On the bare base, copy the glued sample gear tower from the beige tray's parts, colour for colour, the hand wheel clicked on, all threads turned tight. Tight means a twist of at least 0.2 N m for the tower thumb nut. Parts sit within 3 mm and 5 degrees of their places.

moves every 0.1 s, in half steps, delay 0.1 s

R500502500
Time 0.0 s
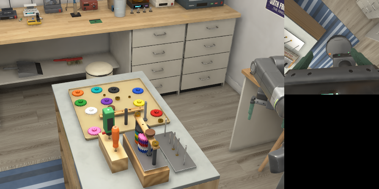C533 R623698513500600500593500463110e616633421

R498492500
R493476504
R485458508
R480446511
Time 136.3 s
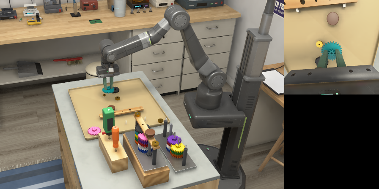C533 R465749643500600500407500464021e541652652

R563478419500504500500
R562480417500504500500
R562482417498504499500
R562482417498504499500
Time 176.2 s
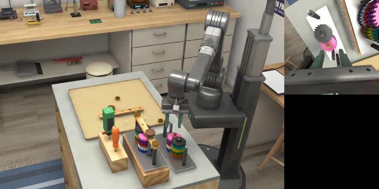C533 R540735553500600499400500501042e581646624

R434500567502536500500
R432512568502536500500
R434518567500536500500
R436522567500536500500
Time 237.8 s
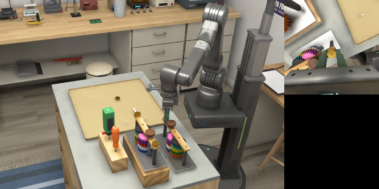C533 R536741571500600500516500599026e580642634

R496502501500606500500
R496502501500600500500
R498502500500586500500
R498502500500560500500
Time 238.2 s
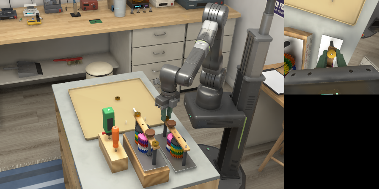C533 R535741571500600500580500560024e580642634

R498502500500528500500
hold
hold
R498502499500522500500
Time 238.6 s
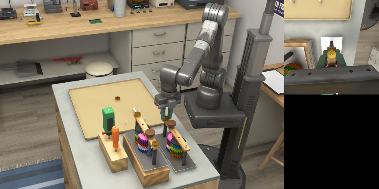C533 R535741571500600500590500544024e580642634

R498502499500542500500
R498502499500550500500
R498502500500548500500
R498502500500530500500
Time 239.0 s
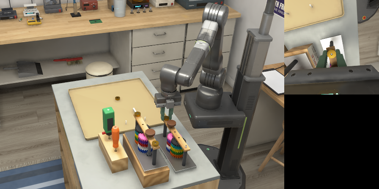C533 R536741571500600500598500518024e580642634

hold
hold
R496502501500524498500
R496502501500544500500
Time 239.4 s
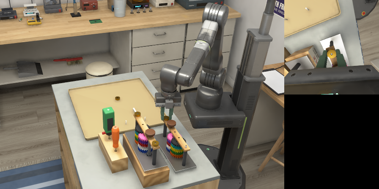C533 R536741571500600500600500508025e580642634

R498502500500552500500
R498500499500548500500
R498500500500530500500
hold
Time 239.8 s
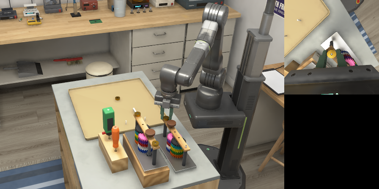C533 R536741571500600500597500474026e580642634

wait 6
R498500500500500500514
hold
hold
hold
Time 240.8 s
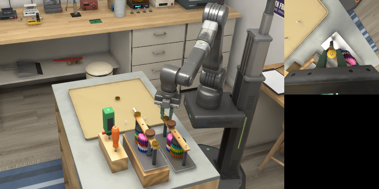C533 R536741571500600500596500472026e580641634

hold
hold
R496492501
R495476503500498500500
R485468516500494500500
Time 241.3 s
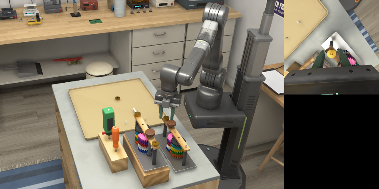C533 R536740571500600500596500472040e580641635

R470474536500488498500
R453490554500482498500
R443506569500478500500
R438516577500476500500
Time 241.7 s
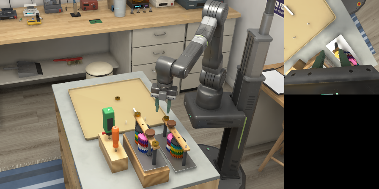C533 R530734578500600500598500481040e580640640

R437522579502476500500
R436526577502478501500
R439530579500478502500
R438530577500476500500
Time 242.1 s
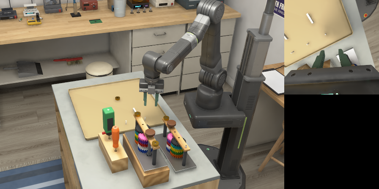C533 R516739595500600500600500499040e575639644

R438530577500476500500
R436532577500476500500
R438534577502476500500
R438534575502478501500
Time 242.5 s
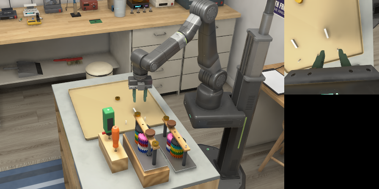C533 R503745613501600499599500517040e567641646

R438534575500478502500
R438534577500476500500
R438536577500476500500
R439534572500478502500
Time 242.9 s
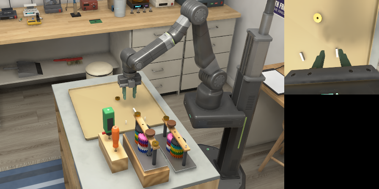C533 R490752629501600500594500535040e557644649

R443532569500478502500
R451528561502482500500
R461520544502486500500
R477512526
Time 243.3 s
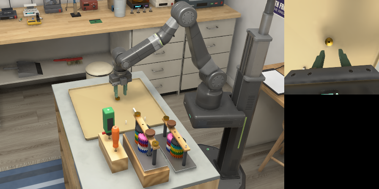C533 R478759645500600500587500549040e546649653

R490506511500498502500
R494502501
hold
hold
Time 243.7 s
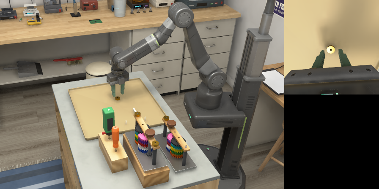C533 R476760648500600500585500552040e544650654

hold
hold
R496504499
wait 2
R498502499
